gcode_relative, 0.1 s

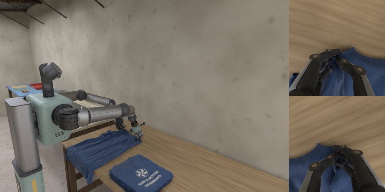R 740 -96 37, 37 1 -93, -27 -96 -11, 0, tips 0 -3 142, 23 -3 142, 0 13 147, -23 -1 143. L 744 151 39, 38 -2 -92, 19 -98 10, 0, tips 0 3 142, 23 0 143, 0 -14 147, -23 -1 143. Base. Camera -305 -1176 804, 69 68 -24, 70 -71 1

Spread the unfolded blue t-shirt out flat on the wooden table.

G4 P0
